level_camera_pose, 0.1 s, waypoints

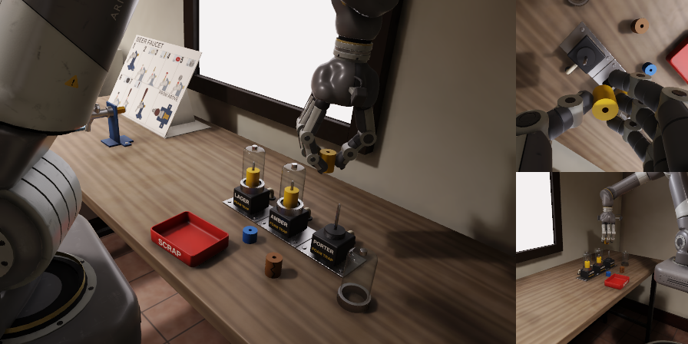R 149 281 672, -5 100 2, -100 -5 2, 23, tips 0 -22 175, 30 16 177, 0 25 179, -30 18 177. Camera 485, 3 43 90, 100 -6 0
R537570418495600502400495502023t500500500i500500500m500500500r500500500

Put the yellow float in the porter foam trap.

R544577413500600500400500504010t500506498m500489497
